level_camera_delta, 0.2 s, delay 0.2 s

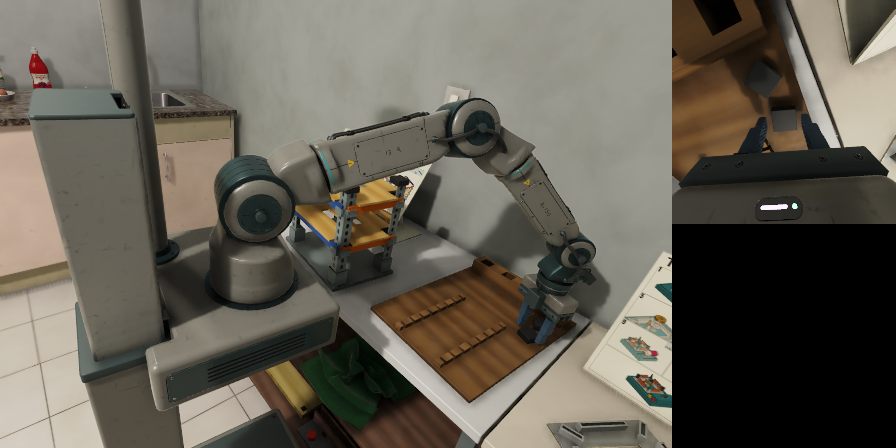R 523 567 649, 0 100 -1, 30 -1 -95, 49. Base. Camera 604, 5 47 88, 99 -11 0

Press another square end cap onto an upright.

R500511500500500500500
